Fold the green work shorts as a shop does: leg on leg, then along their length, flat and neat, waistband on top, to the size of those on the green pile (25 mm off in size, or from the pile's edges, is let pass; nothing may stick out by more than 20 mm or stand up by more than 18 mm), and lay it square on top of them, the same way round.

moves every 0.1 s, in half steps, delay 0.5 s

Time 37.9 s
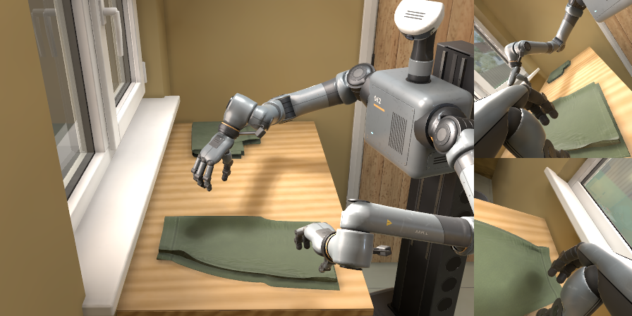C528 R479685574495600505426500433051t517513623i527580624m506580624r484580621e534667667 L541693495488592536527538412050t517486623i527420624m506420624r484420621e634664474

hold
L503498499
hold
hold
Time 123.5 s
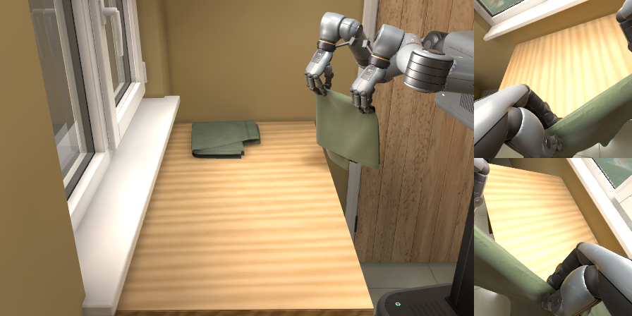C528 R570652664525596515422529445003t517531624i524550625m506550625r487549621e631650719 L596652627521596521578471555004t514467624i524447624m506448626r487450621e610596539

B517500500
B508500496
B513500486
B524499472
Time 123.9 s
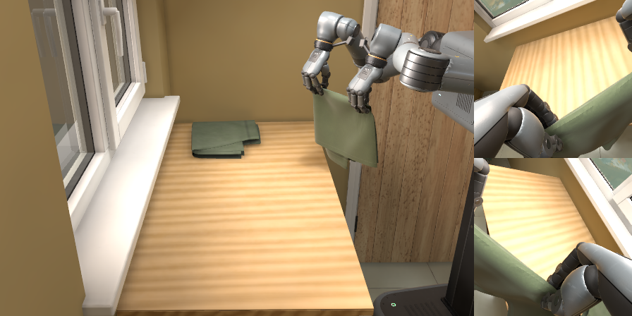C528 R562651663524596515422529445003t517531624i524550625m506550625r487549621e620650717 L589652625520596521579471555004t514467624i524447624m506448626r487450621e599596537

R495500501 B536499459
L474510500 B547498452
B555497445
R496502502 B561497438
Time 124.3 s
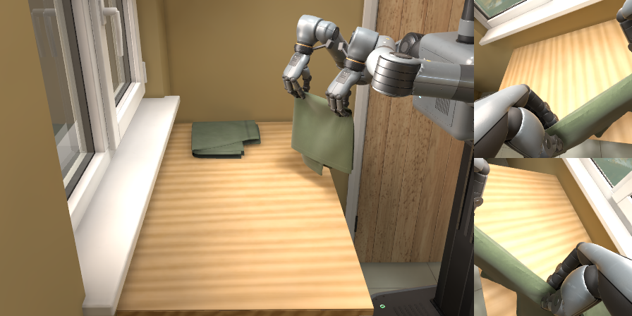C528 R552652661525595515422530445003t517531624i524550625m506550625r487549621e615650717 L579653624521595521579470554004t514467624i524447624m506448626r487450621e592596537

B563496435
R510496504 B564496434
B564496434
B561496440
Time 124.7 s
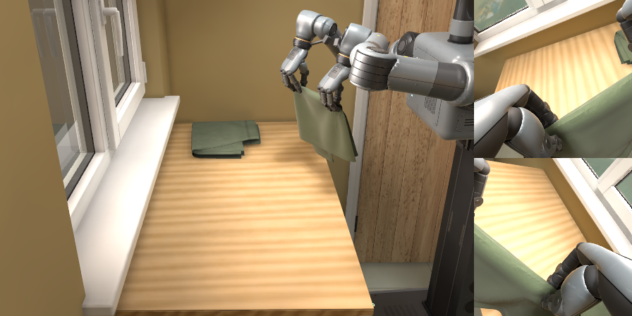C528 R544652674527596512415529456003t517531624i524550625m506550625r487549621e612650722 L565653634523595518585471544004t514467624i524447624m506448626r487450621e563596548

B556497443
B549497451
B540498461
R507494497 B529499471
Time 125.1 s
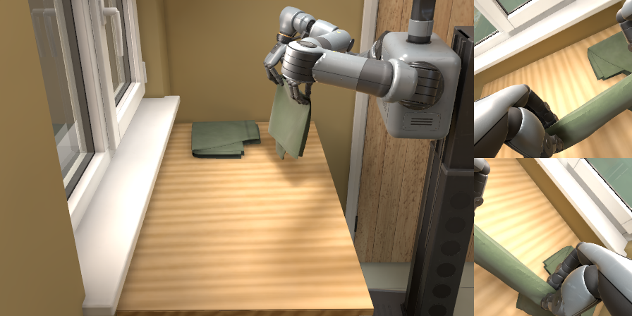C528 R533651697528596506408529474003t517531624i524550625m506550625r487549621e608650730 L546652653526596513592471526004t514467624i524447624m506448626r487450621e525596569

R502496497 B517499484
R501496494 L502496492 B507499494
hold
hold
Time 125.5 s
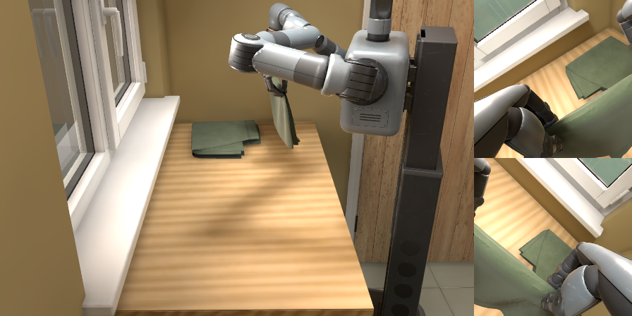C528 R526652718530596501405530489003t516531624i524550625m506551625r487549621e606650737 L531653673529595508595471510003t514467624i524447624m506448626r487450621e499596591

hold
R499500502
hold
hold
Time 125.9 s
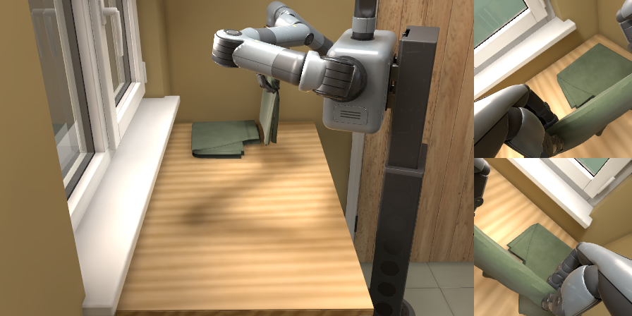C528 R524652724530596500405529493003t516531624i524550625m506551625r487550621e605650738 L527652678529595507595471506003t514467624i524447624m506448626r487450621e494596596

hold
B500500500
hold
hold
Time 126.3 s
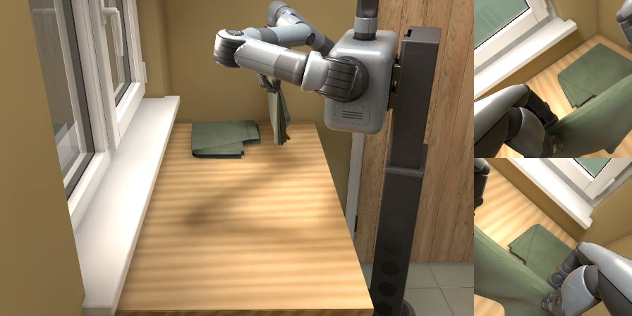C528 R524651723529596500405529493003t516531624i524550625m506551625r487550621e605650738 L528652677529596507595471506003t515467624i524447624m506448626r487451621e494596596

hold
hold
hold
hold
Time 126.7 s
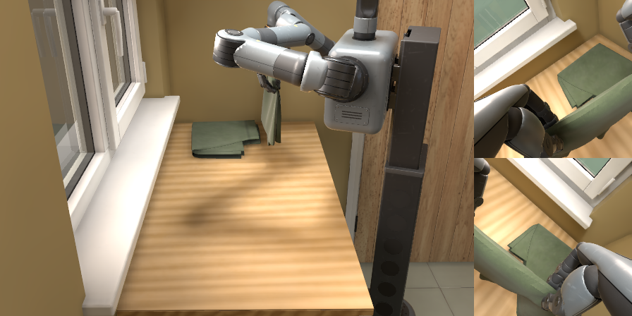C528 R524651723529596500405529493003t516531624i524550625m506551625r487550621e605650738 L528652677529596507595471506003t514467624i524447624m506448626r487451621e494596596

hold
hold
hold
hold
